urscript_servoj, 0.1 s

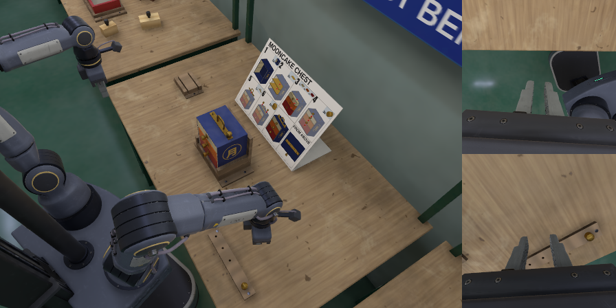R joints -13 7 -41 110 -15 56 27, 346 -397 115, 1 0 -100, -74 -68 -1, 34. L joints -16 -1 -9 99 -20 85 -15, 362 269 260, 0 0 -100, -42 -91 0, 16. Torso joints 493. Base. Camera 27 -556 1023, 44 36 -82, 64 -77 0
servoj([-0.2204, 0.1211, -0.7199, 1.9191, -0.2689, 0.9753, 0.4705]) # right
rq_move(177) # right
servoj([-0.2839, -0.0186, -0.1597, 1.7256, -0.3555, 1.4834, -0.2664]) # left
rq_move(218) # left
set_torso([0.493])
set_base([0.000, 0.000, 0.0000])

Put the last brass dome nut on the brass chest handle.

servoj([-0.1648, 0.0205, -0.7479, 2.0051, -0.3446, 0.9527, 0.2393]) # right
servoj([-0.2839, -0.0176, -0.1598, 1.7250, -0.3559, 1.4828, -0.2664]) # left
set_base([0.000, 0.000, 0.0001])
